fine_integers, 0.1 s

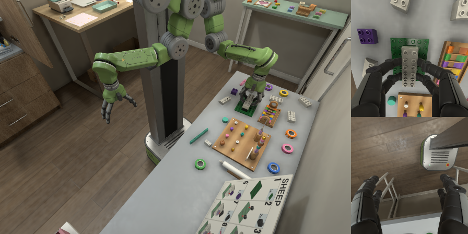R 50 -406 102, 0 0 -100, 0 100 0, 126, tips 18 -74 147, 18 74 147, -18 74 147, -18 -74 147. L 399 150 48, 0 0 -100, 96 27 0, 24, tips 19 20 145, 18 -21 145, -18 -21 145, -18 20 146. Base. Camera 681 -634 786, -48 44 -76, 68 74 0
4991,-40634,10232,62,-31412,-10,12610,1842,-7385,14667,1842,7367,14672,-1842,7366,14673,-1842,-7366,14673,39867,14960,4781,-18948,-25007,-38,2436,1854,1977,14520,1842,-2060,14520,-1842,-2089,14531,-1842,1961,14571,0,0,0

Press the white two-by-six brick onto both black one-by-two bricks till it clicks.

4989,-40632,10219,61,-31427,-12,12610,1842,-7381,14669,1842,7362,14675,-1842,7362,14674,-1842,-7362,14675,39829,14975,4257,-18964,-25017,17,922,1848,-1233,12842,1842,2433,11796,-1842,2341,11825,-1842,-2417,11870,4,2,1
